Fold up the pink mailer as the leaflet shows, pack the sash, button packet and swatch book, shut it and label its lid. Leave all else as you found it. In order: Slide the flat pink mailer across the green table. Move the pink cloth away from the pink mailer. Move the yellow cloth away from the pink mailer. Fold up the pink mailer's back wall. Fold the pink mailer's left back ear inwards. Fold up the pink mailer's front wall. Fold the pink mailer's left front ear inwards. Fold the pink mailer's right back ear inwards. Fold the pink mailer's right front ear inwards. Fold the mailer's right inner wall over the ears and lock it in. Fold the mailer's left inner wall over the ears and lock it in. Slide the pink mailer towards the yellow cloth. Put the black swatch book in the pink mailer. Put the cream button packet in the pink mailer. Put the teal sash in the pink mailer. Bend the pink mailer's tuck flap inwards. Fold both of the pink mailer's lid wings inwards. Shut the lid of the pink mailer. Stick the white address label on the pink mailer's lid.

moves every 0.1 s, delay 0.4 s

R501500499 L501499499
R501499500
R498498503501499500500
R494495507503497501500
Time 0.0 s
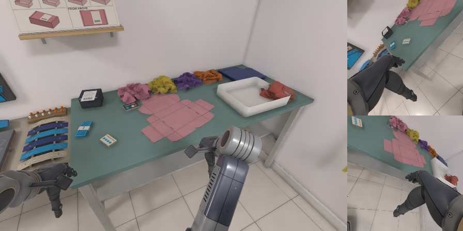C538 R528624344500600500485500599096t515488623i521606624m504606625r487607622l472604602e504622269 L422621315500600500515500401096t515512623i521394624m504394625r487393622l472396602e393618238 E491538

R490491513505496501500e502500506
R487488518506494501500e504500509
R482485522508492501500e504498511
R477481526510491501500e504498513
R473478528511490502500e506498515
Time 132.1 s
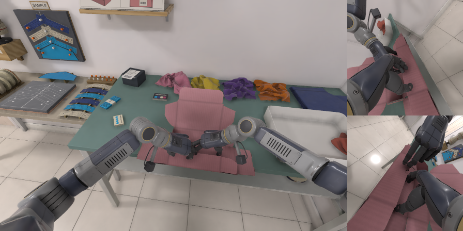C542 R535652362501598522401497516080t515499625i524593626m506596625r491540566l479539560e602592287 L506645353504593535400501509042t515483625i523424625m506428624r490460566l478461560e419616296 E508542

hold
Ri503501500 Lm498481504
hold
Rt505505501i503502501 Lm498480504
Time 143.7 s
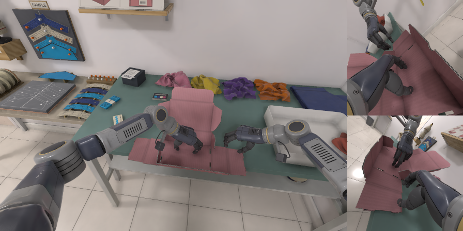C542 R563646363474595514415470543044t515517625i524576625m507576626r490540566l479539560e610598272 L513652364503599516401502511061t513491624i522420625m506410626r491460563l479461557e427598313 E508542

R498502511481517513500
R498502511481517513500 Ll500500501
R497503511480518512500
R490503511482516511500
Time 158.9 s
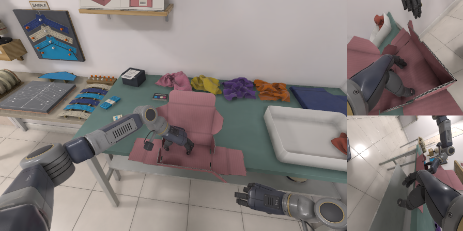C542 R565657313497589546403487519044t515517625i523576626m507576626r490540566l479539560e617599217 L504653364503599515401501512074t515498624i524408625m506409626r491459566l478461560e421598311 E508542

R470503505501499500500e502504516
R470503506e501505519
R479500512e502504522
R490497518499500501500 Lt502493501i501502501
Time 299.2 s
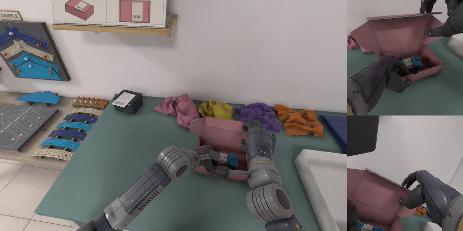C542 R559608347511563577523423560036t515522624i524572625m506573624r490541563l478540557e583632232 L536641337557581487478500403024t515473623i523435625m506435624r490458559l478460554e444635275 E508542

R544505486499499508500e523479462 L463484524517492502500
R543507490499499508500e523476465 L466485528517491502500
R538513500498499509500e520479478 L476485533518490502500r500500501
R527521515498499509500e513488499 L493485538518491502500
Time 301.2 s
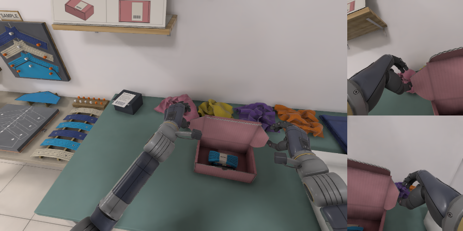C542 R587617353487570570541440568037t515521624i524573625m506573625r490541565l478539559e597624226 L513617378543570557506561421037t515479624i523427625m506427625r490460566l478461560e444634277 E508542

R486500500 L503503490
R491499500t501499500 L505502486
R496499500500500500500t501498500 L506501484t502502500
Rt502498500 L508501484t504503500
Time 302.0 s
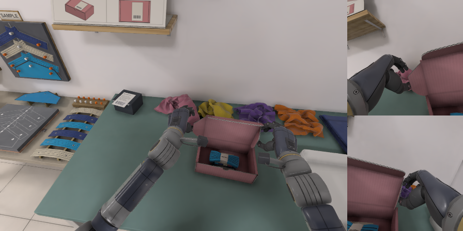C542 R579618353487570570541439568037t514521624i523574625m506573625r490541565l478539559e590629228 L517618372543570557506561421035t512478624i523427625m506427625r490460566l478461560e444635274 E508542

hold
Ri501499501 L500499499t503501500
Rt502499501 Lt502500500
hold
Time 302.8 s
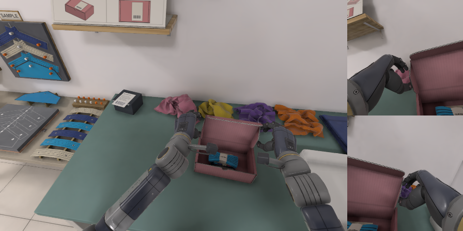C542 R578618353487570570541439568038t515520624i524573626m506573625r490541565l478539559e589629228 L522618366543570557506561421039t516481625i523427625m506427625r490460566l478461560e446635273 E508542

R508501506489489524500i500500499e560448507 L502502506479511483500
R502502505491489523500e550445508 L502503504482511484500t502499500
R498503503492489520500i499502500e543441509 L501503503484510486500
R499501502494491515500t502499499 L500501502488509489500
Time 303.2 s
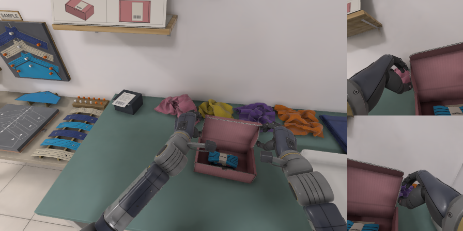C542 R579619354479571567543445571037t515521625i524572626m506573625r490541565l478539559e595626229 L523619367548571551506555417038t516481625i523427625m506427625r490460566l478461560e446635275 E508542

R500501502496494512500e519461510 L500501501491508490500
R500502502496495511500t502500499e506486508 L501502501492507491500
R499502502496494511500t502500500 L502502501492507492500
R496501502497494510500t501500500m500501500 L503502500493506493500t501500500
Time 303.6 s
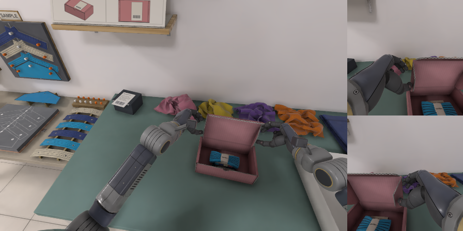C542 R579620355445567550544472585037t515520625i524572625m506573625r490541565l478539559e618601232 L524620368571568521502528404037t515479624i523427625m506427625r490460566l478461560e442632281 E508542

R490499503499496506500t500506500i500497500m500498500l501500500 L507500499496503496500t501496500i500502500m500503500r500500499l501500499
R486499503t501516498i500493499m500493499r500500497l501501498 L511499498t501490499i500505500m500505499r500500497l501500497
R485499504t503529492i499486497m500486496 L514499497500500499500t502479495i499510498m500510497
R485499504t504534487i498482495m500483494l501500497 L514500497t503477493i499512497m500512496r500500497l501500497
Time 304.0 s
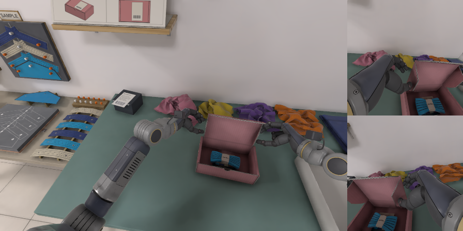C542 R579621356430560540539485591038t515520624i523573625m506573625r490541565l478539559e622594236 L525621369581559504493516401036t515478624i523427625m506427625r490460566l478461560e439630284 E508542

R486499504i498484495m500485494r500500497l501500498 L513500497t503480493i499512497m499511496r500500497l501500497
R487499503t502512495i499487496m499488496l500500498 L512500497
R486499502t502511496i499487496r500500497l500500498 L512499495i500506499r500500497l500500498
R485500502t504519492i499487496m499488496r500500497l500500498 L513500493t502498500m500502500r500499497l500499498
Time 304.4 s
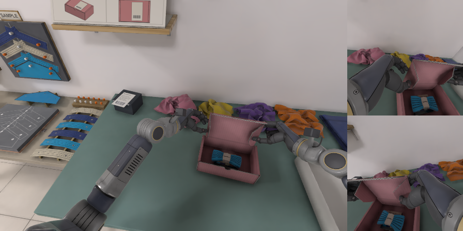C542 R575621358426556537537488592021t515532622i523568624m506567624r490541563l479540558e621596239 L530621368583556499491512401023t514470623i523431625m506432624r490460564l479461558e440629286 E508542

R484501502t505521490i498487496m500488495l500501498 L514501493t502498500
R484501503t506523489i498487495m500487495r500501497l500501498 L515501494t503498500i500504500m500503500
R484501503t506524488i498486495m500486494l500501498 L515501494t503497499m500503499r500499499l500499499
R484502503i499485494l500501498 L515501493t503496498i500505499m500504498
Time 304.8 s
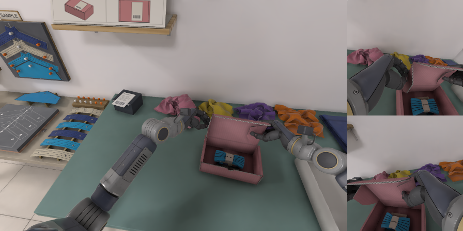C542 R573621360427556538538487592002t514543619i523560623m505560622r490541561l479540555e621594241 L532621370583556501493512401000t515450616i522441622m505442621r490460561l479461555e442628287 E508542

R484502503t506524487r499501498 L515501492r500499499
R483501502500497501500 Lt503495498i500505499m500504498
R481501499503497500500 L512502487502503500500t503494497i500506499m500505498
R478502496505497499500e496508502 L510503484505503499500t503493497
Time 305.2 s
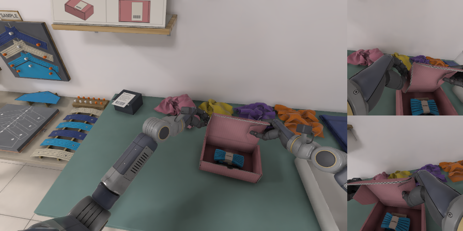C542 R573620361427557539538487591002t513543619i522560623m505560623r490542558l478541553e621594242 L533621371583556502494513401000t515449616i521441622m505443621r490459558l479460553e442628288 E508542

R477502494505497499500e496509500 L509503482506503499500t504492496i501507498r499499499l500499499
R477502493505496500500e494513498 L509503481506502499500m500506497
R478503493506496500500 L509503481506502499500t504491495i500507498
R477503493506497499500 L509503482505503499500t504490494i500507498
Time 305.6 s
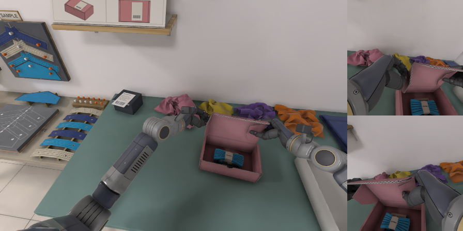C542 R573621361427556539538485591002t513543619i522560624m505560623r490544557l478542551e621595242 L532621371583556503495514401000t514449615i521442622m505443621r490458558l478459553e442628288 E508542

R477504493506497499500 L509504483505503499500t504489494m500507497
R477504493506496500500 L509504483506503499500i500508498r500499499
R477504493505496500500 L509504482506503499500l500500499
R477504493505496499500 L509504482506503499500t504489493
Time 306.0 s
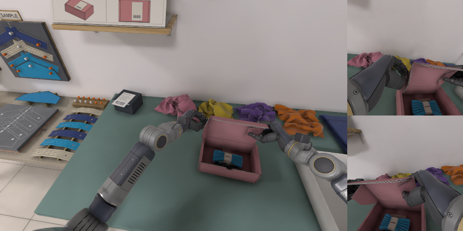C542 R571621359428554543536477590002t513543619i522560624m505560623r490544558l478542551e618601238 L530621368584554510497523403000t515448615i522443621m506443621r490458557l478458552e442632281 E508542

R477505493505496499500 L509505483505502499500
R477505493506496499500 L509505483505502500500m499507496
R477505493506496500500 L509505484506503500500
R477506494505496500500 L509505484506503499500
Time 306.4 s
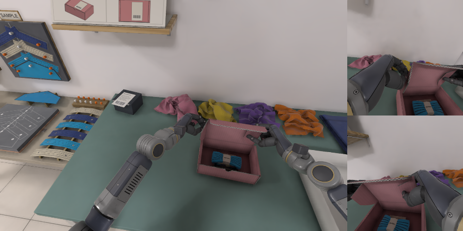C542 R568621356428551547535468588002t513544619i522560624m505560623r490544558l478542551e613609233 L528621365585551515498532405000t515448615i521443621m506444621r490457556l478458551e441635274 E508542

R476506494505496499500 L508506484505502499500
R476506493506496499500 L508506484505502500500
R476506493506496500500 L508505484506503500500
R476507494506496499500 L508506485506503500500
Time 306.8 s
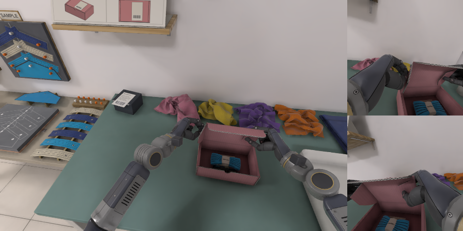C542 R566622354429548551533459585002t514544619i522561624m505560623r490544558l478542551e604618229 L526622362585548521500540408000t515448615i521443621m505444620r490457556l478458551e441637267 E508542

R476507494505495499500 L508506485505502500500
R476508494505495499500 L508507485505502500500
R476508495506495500500 L508508485505503500500
R476508495506495500500 L508508486505503500500
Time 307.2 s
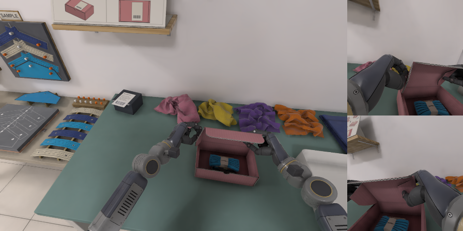C542 R564623352429545554531452582001t514544619i522561624m505560623r490544558l478542551e594626226 L524623359586544526502548413000t515448615i521443621m505445620r490457556l478458551e441638260 E508542

R476509495505495499500 L509509486505503500500
R476510495505495499500 L509510486505502501500
R476512496505495499500 L509511486505502501500t503491495m501505498
R477512497504496499500t504519490i498484494m500486494r500500498 L510511488504503501500t502494497i499509498m501503499
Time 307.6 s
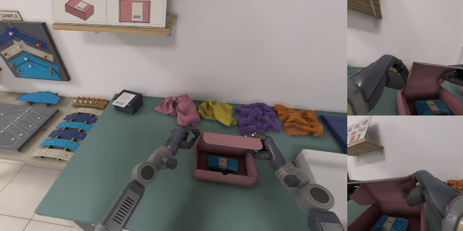C542 R563624349429541557529444577001t514545618i523561624m505561623r490544558l478542551e584632225 L522624356586540531504556417000t516447615i522443621m505445620r490457556l478458551e442639253 E508542

R479510500498496500500t504516492i498485495m500488494e497501501 L511508492498504502500t502498499i499508498m501501500
R481508504493497501500t503515493i499486495m501489495e515495501 L513504496491504503500t501503501i500507498m500500501
R483506506490497502500t502508497i500493498m501494498r500499500 L512501498489503503500t500505503m500499501l500500501
R485503508488497503500t499500500i501500500m500499500 L510499500488503503500t499512507i501503501m500496503r500500503
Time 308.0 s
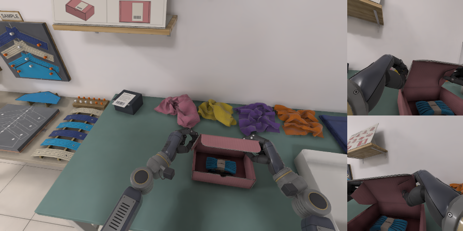C542 R561625348428538559527437573001t515545618i523563624m505561623r490544557l478542551e577635225 L520626354586536536507563422000t517445614i522440622m505446619r490457556l478458551e446639247 E508542

R489501510487498503500t500499500i499502500m499500500 L507497503487503502500t499521509i501495503m501489504r501504506l501501504
R494499509487498503500t500498500i499503500m499501500 L502496505486502502500t498525509i501493503m501488504r501504507l501502505
R501498507488498503500t500500499i499501500m499500500 L496497505487502503500t498529509i502489503m500489503r500502507
R511497504490499502500t500498500i500502500m499501499e530475510 L487498505489501503500t499531507i501492501m500494501
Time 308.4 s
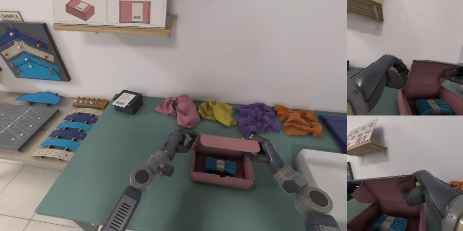C542 R560625348428542554526444578002t516545618i523563624m506562623r490544557l478542551e585631225 L519626354585541533505556417000t517446614i522440622m506446620r490457556l478458551e445639249 E508542

R522497500492500501500t499488503i500507501m500507500r500499502l500499501e520481504 L478497505492500502500t501527504m500496501l500500502
R531497495496500501500t499481505i501507501m501509500r500500503l500499504e507492496 L469497504t501520501i500497500m500496500r500500501
R530498492t500478505m501509501r500498506l500499503 L469499501t501504500r500500501l500500502
R517499495t500486503i501501500m501504501r500500504l501499505 L481500500t500494500
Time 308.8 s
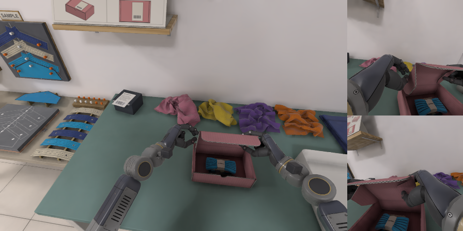C542 R561624350425549545527461588007t515542618i522565624m505563624r490543557l478542551e602620228 L518624356585548522502539408012t514461621i523434625m506434625r490461563l478460556e440638256 E508542

R504500498t500496501m501500501l500500503 Lt500490499
Rr500500502l500500503
Rt501505500m501500500r500498503l501499503 Ll501501501
Rt501509499i500497500m500498499r500498501l501499501
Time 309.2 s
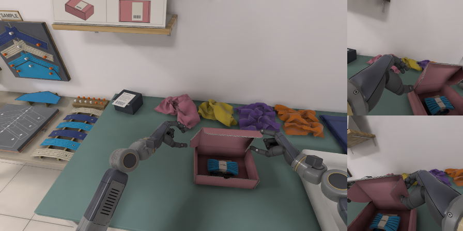C542 R572623349424551541527467591032t515526623i523572625m505572624r490542560l478540554e607616227 L507623358584551519501533405044t515489625i524429626m506429625r490460566l478460558e439638256 E508542

Rr500500497l501500498
Rr500500497
Rt500501500m500499500r500500497
Rr500501498l500501498
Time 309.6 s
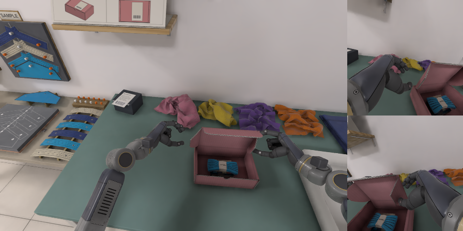C542 R574623349424551541527467591036t515521624i524572625m507573625r490541564l478540558e606616227 L505624358584551519501533405035t515479624i524428626m506428625r490460566l478460559e439638256 E508542

Rr500501498
hold
L500500499t500501500i500499500m500499500
R496498501497499500500t500499501r500500501l501499501 L508497501497499500500
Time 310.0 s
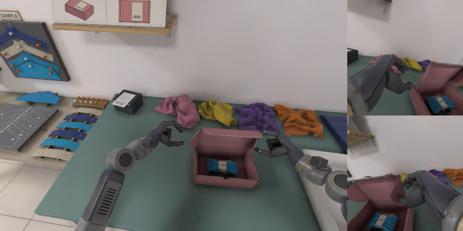C542 R574623349424551541527467591027t515528623i524570625m506571624r490541562l479540556e606616227 L506624358584551519501533405035t515478624i524428626m506428625r490460566l479461559e439638256 E508542

R492496502493497500500t500497501i499500500m500500501r500500502l500500502 L519492504493497500500m500499500
R488496503494497501500t500496501i500501500r500501503l500500503 L520492501494497500500
R486498504t500499500i500499500r500499505l500499504 L513497493
R484499503t501504500m500499500 L508501489
R485498501t502512497i500495499m500495498r500499500l501499500e504496506 L506501490
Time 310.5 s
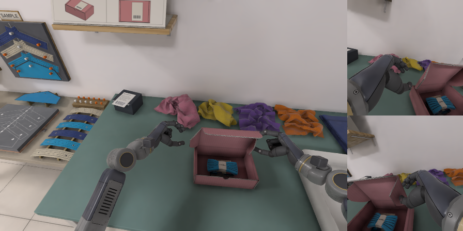C542 R573623349424552539526469591028t515527624i524570625m506571624r490542560l478540555e608615228 L507623358584551518502531405036t515479624i524428626m506428625r490460566l479461559e439638258 E508542

R489498501t502515497i499494499m500493498r500500497l501500497e504495505 L505500493500500500500
R492499502t501506498i500498499m500498499 L505501495t500502501
R495499502t500504500i500497500m500497500r500500498 L504501496
R497499502t500502500i500496500m500497500l500501499
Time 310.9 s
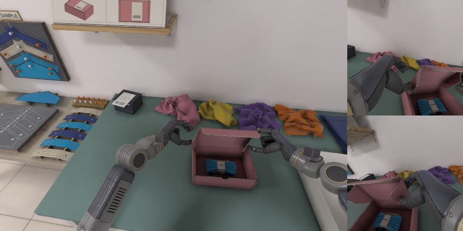C542 R568622350422553534524475594029t514526624i524569625m506571625r490541565l478539559e611611231 L514622357583553518504526403036t515478624i524427626m506427625r490460566l479461559e439638260 E508542

R498499502t501504499r500501499
R498499502t501507498i499495499m500496499r500501499 Lt501502500
R499499502t501509498i500496499m499496499l500500499
R499499502i500496499m499496499r500500499
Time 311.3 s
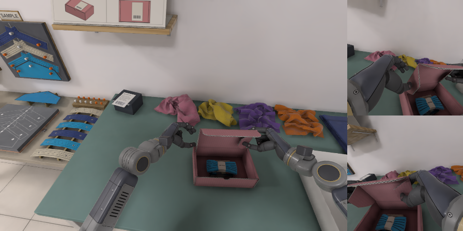C542 R564622351422553534524474594015t515535622i523565624m507567624r490541562l479539556e612610233 L516622355583553518504525403036t515479624i524427626m506427625r490460566l479461559e440638259 E508542

R499499501t501508498i500495499m500495499
Rt501508497i499494498m500494498r500500498l500500499
Rt501509497i499494498m500494498
Rt501511496i499493498m500493498 Lt501501500
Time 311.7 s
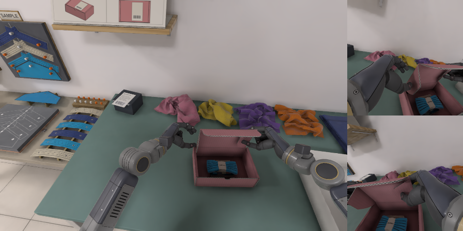C542 R564622353422553534524474594008t515539622i523561624m506563624r490541561l479540555e613610234 L516622355583553517504525403037t515479625i524427626m506427625r490460566l479461559e440638259 E508542

R499499499t501512495l500501499
Rt502513495i499492498m500492497r499501499
Rt502515494i499491497m499492496 L500499499
Rt502516494m499491496r500501499l501500499 L504499496500496500500t501500500
Rt502517493i498490497m499490496r500500499 L508499491500491500500t501499500i500501500m500501500
R499499499t502518492i498489496 L511499490500492500500t501498500
Rt503519492i498488496m499488495r500500499 L511499494i500502500
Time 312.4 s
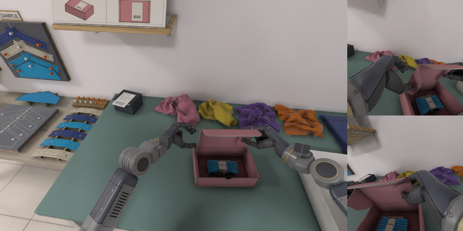C542 R564622353422553535524474594003t515541622i523559624m507560624r490542559l478541553e613609235 L516622355583553518504525403038t515480624i524427626m506427625r490460566l479461559e440638259 E508542

Rt503520491m499487494r500501499l500501499 L510500498t501496500i500503500m500502500
Rt503521490i498487495 L510500499t502488498i499507499m500506499r500500497l500500498
Rt504523489m500486493 L510500500500501500500t503477494i498512497m500511497
Ri498486494 L510499501t505468488i498517495m499516494r500500497l501500497
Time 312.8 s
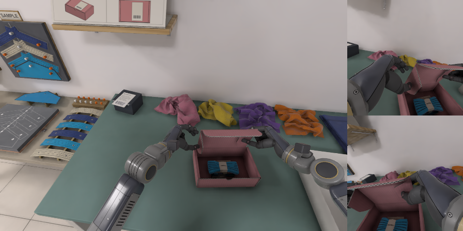C542 R564622353422553535524474594002t514542622i523559625m506560624r490542558l479541553e613609235 L519622353581553525513525404036t514479624i524428626m506428625r490460566l479461559e442639256 E508542

Rt504524488l500499501 L509499502500502499500t505473489i498515495m499514494r500500497l501499497
Rt504525488i497485494m499486493 L508499502t503481493i499513496r500500497
Rt504526487m498485493 L508499502500502500500t503482491i498514494m500511496r500500497l500500498
Rt504527486i497484493m498485492 L509499502500502500500t503482491m500510496r500500497l500500498
